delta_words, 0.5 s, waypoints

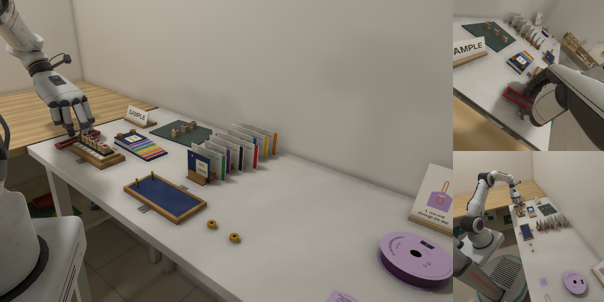R -449 417 932, 4 100 -3, 84 -5 -54, 41, tips 21 35 176, 34 97 178, 9 97 177, -14 57 94, -30 55 85. Base. Camera 444, 2 44 90, 100 -4 0

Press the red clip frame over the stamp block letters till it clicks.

R down 6 tipaway 0 open 1t500500500i500500500m501500501r500500500l500500500
